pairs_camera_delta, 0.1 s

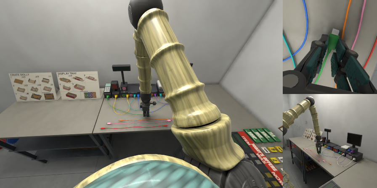R 44 180 867, 5 75 66, -13 66 -74, 17. Base. Head -27 42. Camera 762, 0 -74 -67

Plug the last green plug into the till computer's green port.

position x=-7 y=-17 z=-9 rotation rx=+0.0 ry=-6.0 rz=-5.3 grip=-17 | base forward=+0 left=+0 turn_left=+0.0
